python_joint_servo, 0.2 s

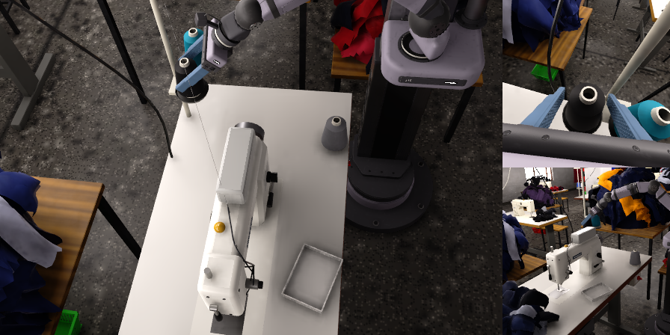R joints 65 34 73 -24 31 32, 297 -642 1030, 11 -71 -69, -99 -15 0, 85. Torso joints 730. Camera 1148 -246 2012, -50 -15 -85, -15 99 -8
arm.servo_j([1.135, 0.587, 1.277, -0.413, 0.534, 0.561])
arm.gripper.move(0.085)
torso.move(0.730)

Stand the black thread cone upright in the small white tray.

arm.servo_j([1.134, 0.587, 1.276, -0.414, 0.535, 0.563])
arm.gripper.move(0.049)
